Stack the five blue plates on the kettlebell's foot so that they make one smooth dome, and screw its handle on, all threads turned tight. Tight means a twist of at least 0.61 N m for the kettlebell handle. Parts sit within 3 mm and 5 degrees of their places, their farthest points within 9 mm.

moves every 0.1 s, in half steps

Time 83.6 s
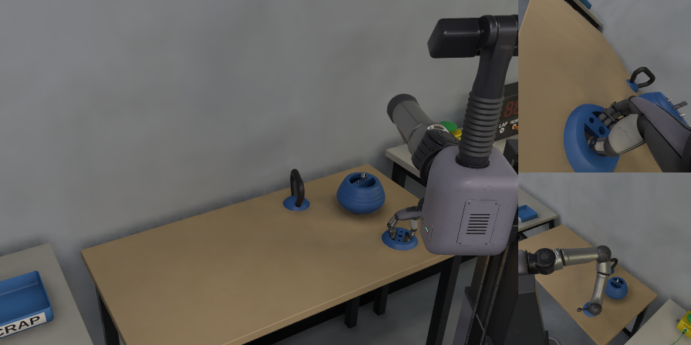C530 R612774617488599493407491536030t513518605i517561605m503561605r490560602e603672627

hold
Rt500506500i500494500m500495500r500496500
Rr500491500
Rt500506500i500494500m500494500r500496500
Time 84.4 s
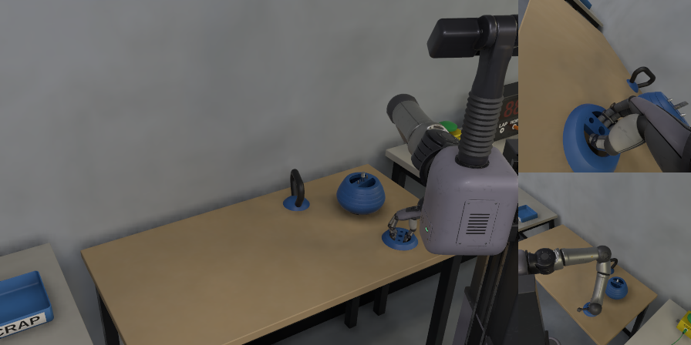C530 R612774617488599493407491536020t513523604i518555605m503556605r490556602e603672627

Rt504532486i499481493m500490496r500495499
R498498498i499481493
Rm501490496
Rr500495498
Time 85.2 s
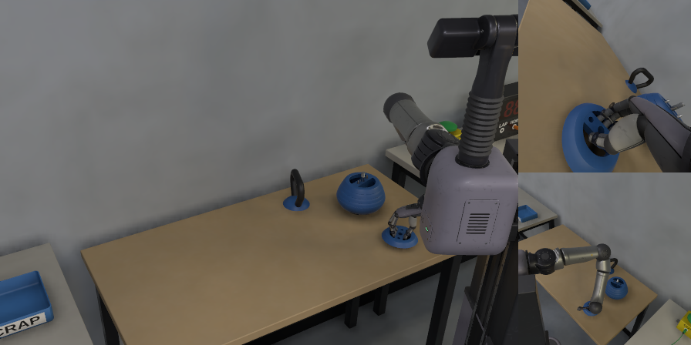C530 R611771618488599493407491536018t514524605i519555606m504555605r489555602e600671627

R478416538500510500500t501529487i498482493m500492496
R466400559502516500500t501528488i498483494m500492497r501497499
R457394576502520500500t501527489
R452394582502520500500t501526489i498484494
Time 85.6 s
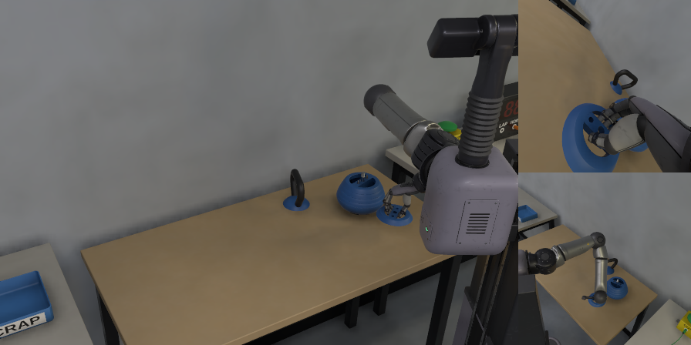C530 R606756628488599494411491544018t514524605i518555606m503555605r490555602e585663623

R452398586500522500500t501526490m500493497
R451402588500522500500t500525490
R449410594500524500500
R447424597502526500500
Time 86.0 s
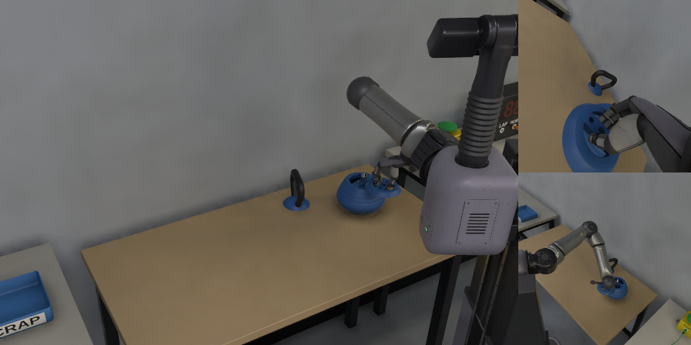C530 R598740643488599495417492555019t513524605i517555606m503555605r490555602e572654615

R444448599502526502500
R447472595502524502500
R454492582502522500500e500490496
R464504565502518500500e506496503
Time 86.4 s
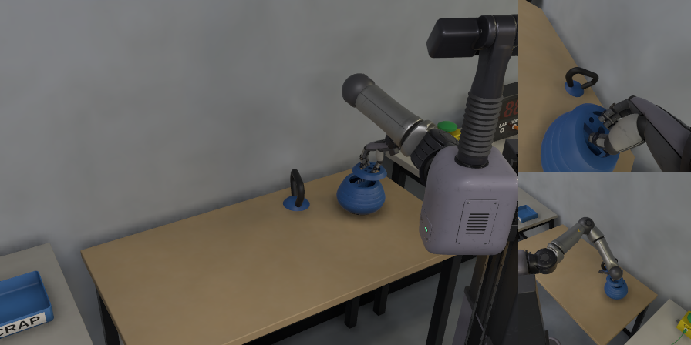C530 R589737659487599497425491566019t513524605i517555606m503555605r490555602e568651612

R474508544502512500500e506502505
R483508527502508500500
hold
hold
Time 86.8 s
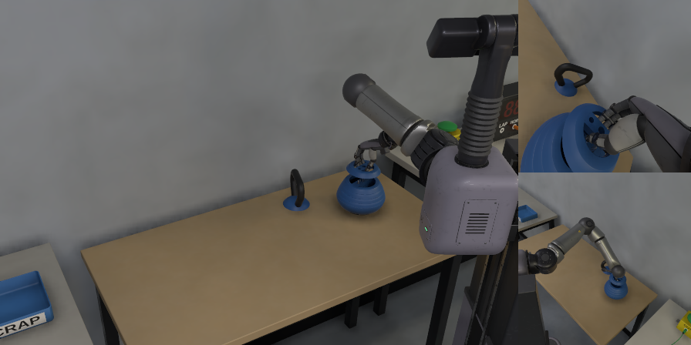C530 R586739664486599499428491569019t513524605i517555606m503555605r490555602e568651612

hold
hold
hold
hold
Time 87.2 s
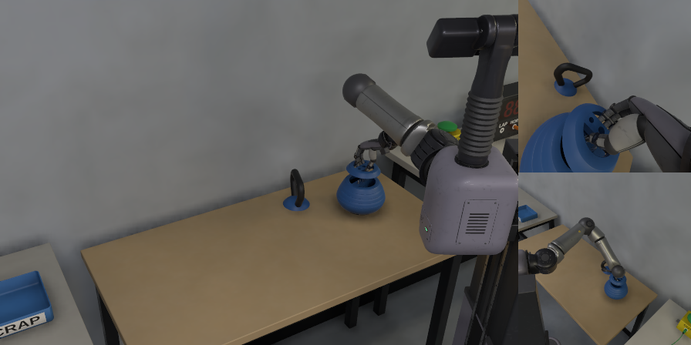C530 R586739664486599499428491569019t513524605i517555606m503555605r490555602e568651612

hold
R502494496
hold
hold
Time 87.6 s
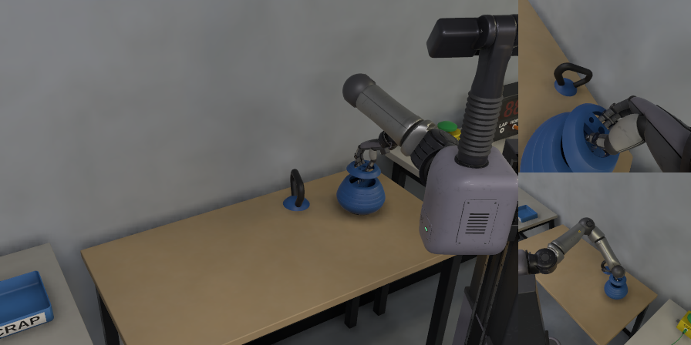C530 R587739664486599499428491569019t513524605i517555606m503555605r490555602e568651612

hold
R500500500500496498500
R500506500498494496500
R500510500498494496500
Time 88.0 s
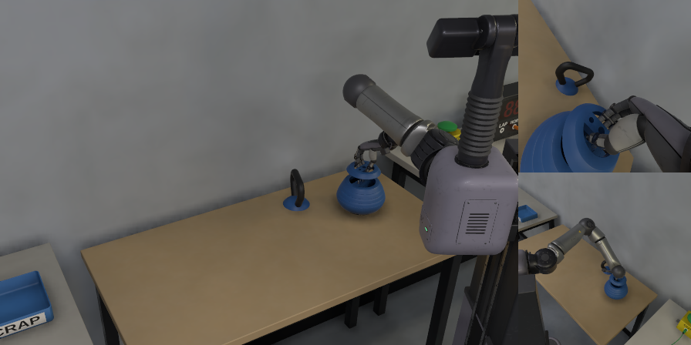C530 R587740664488599498427492568019t513524605i517555606m503555605r490555602e569652612

R500512500
R500514498
R500518498
R500522496t500526490m501492497r500498500
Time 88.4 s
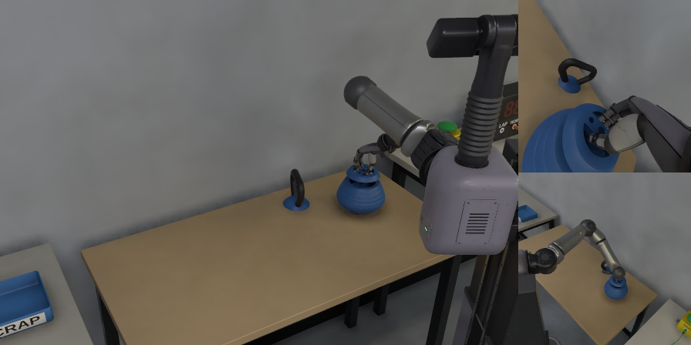C530 R587743664488599498426493567019t513524605i517555606m503555605r490555602e570653614

R500524496
R500522498
R500518498
R500512498t501526490i500485495r500496499
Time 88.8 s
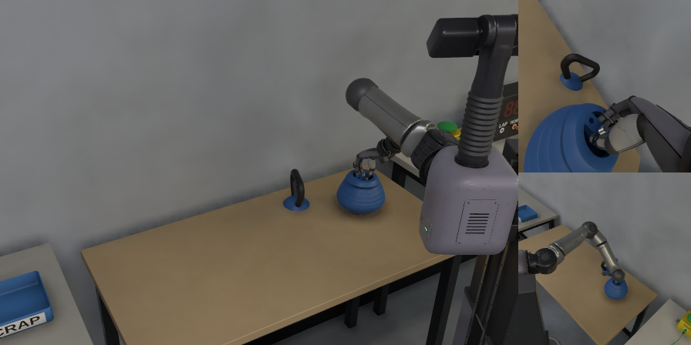C530 R587748664488599498426493567019t512524605i517554605m504555605r490556602e571655615

R500506496
hold
hold
hold
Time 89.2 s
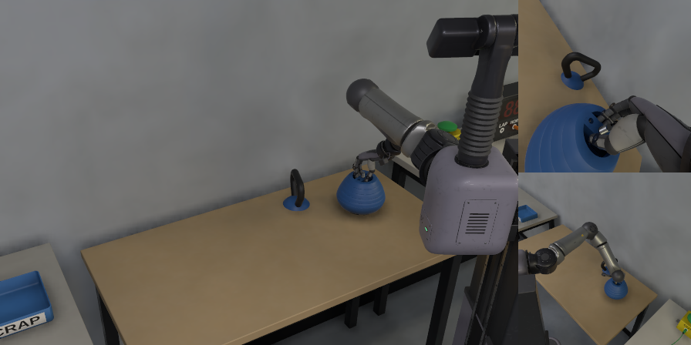C530 R587749664488599498426493567019t512524605i518554605m504555605r490556602e572656616

R500498498t501520493i499488496m500494497r500497499
R500496498t500507498i500496499m500498499r500499500
Rt500499500i500501500m500501500r500501500
Rt500498500i500502500m500502500r500503500
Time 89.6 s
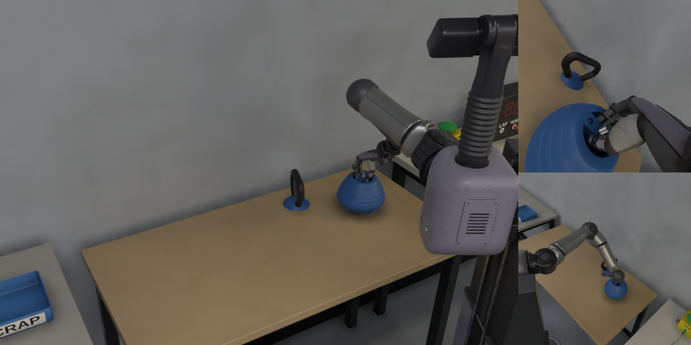C530 R587749664488599498426493567022t512521605i518556606m504556605r490556602e572656616

Rt500497500i500503500m500503500r500504500
R500496498t500497500i500504500m500504500r500505500
R500492498t500497500m500503500r500502500
R500484498m500501500
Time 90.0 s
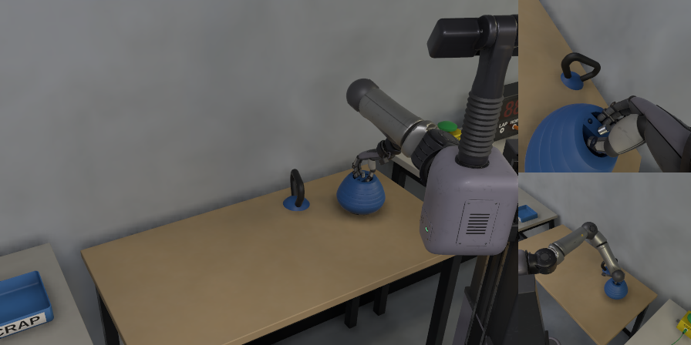C530 R587748664488599498426493567029t512518605i518560606m504560605r490560602e572656616

R500474498r500501500
R500468498
R498472498i500499500
Rt501501500r500499500
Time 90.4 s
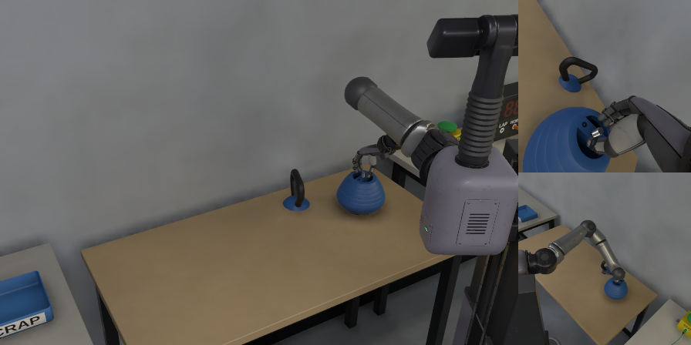C530 R587744664488599498426493567029t512518605i518560606m504560605r490561602e570654614

Ri499499500
R500498498
hold
hold
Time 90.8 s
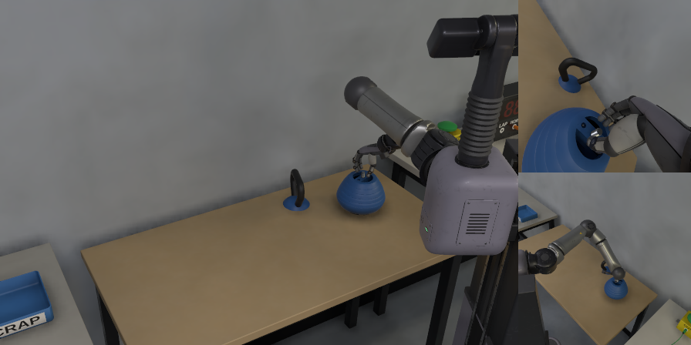C530 R587743664488599498426493567028t513519605i517559606m504560605r490560602e570654614

R494486497500496500500t500493500i500508500m500507500r500508500
R482476498500492498500t500490500i500511500m500510500r500511500
R460466500502480498500
R436468502502470496500
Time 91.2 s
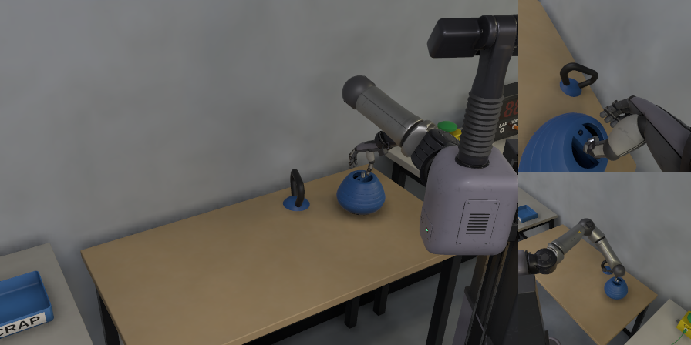C530 R583740664489599497422493562047t513510605i517569606m504569605r490570602e568653612

R409476503503456494500
R389488506503446492500
R377496504503440492500
R373500506505438494500
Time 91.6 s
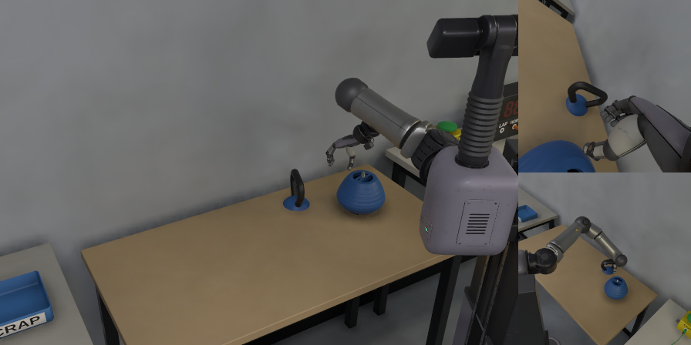C530 R565738665494600496407496536048t513509605i517570606m504570605r490570602e563653608

R373502506507438495500
R375504504507440495500
R381506503507442495500
R393508502506448497500
